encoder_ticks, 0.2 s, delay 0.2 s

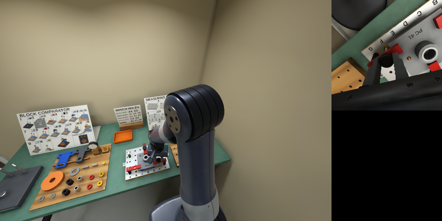R joints -15 25 115 0 39 -146, 369 85 64, 0 0 -100, 33 95 0, 26. Torso joints 545. Base. Camera 24 132 706, 76 -20 -61, -25 -97 0
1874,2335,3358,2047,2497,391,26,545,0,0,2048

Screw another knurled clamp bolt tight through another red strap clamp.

1875,2336,3359,2051,2494,1015,0,545,0,0,2048
